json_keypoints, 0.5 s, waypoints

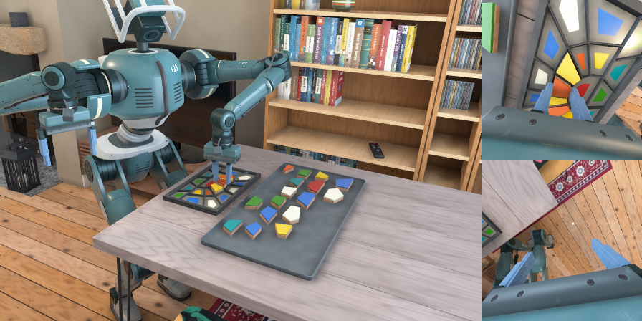R 260 -362 207, 0 0 -100, 0 -100 0, 110. L 352 81 36, 0 0 -100, -89 -47 0, 34. Base. Camera 1280 -700 621, -67 63 -39, 67 74 2
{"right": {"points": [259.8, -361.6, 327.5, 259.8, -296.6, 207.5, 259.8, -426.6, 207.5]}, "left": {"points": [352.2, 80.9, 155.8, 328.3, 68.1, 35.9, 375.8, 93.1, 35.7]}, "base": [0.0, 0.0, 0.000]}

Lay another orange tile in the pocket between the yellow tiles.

{"right": {"points": [259.9, -361.9, 327.5, 259.9, -296.8, 207.6, 259.9, -426.8, 207.5]}, "left": {"points": [352.1, 80.9, 148.7, 321.7, 64.6, 28.8, 382.5, 96.6, 28.7]}, "base": [-0.2, 0.2, 0.000]}
